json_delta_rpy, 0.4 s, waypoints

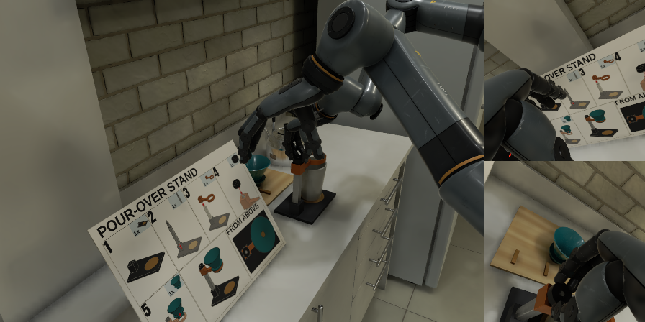R 580 -135 1010, 1 0 -100, 81 -59 1, 20, tips 13 28 123, 25 64 125, 6 65 125, -14 58 121. L 575 195 1182, 0 0 -100, -100 0 0, 96, tips 17 13 122, 29 -106 123, 6 -107 125, -18 -107 121. Base. Camera 492 783 1466, 23 -86 -45, -97 -23 -5

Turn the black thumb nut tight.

{"right": {"position": {"x": -1.2, "y": -1.0, "z": -0.1}, "rotation": {"roll": 0.0, "pitch": 0.0, "yaw": -0.4}, "grip": 0.08, "thumb": {"thumb_x": 0.8, "thumb_y": -0.3, "thumb_z": 0.2}, "index": {"index_x": 0.0, "index_y": 1.2, "index_z": 0.1}, "middle": {"middle_x": 0.0, "middle_y": 0.9, "middle_z": -0.1}, "ring": {"ring_x": 0.0, "ring_y": 1.0, "ring_z": 0.0}}, "left": {"position": {"x": -0.5, "y": -0.6, "z": 0.4}}, "base": {"forward": -0.1, "left": 0.0, "turn_left": 0.0}}
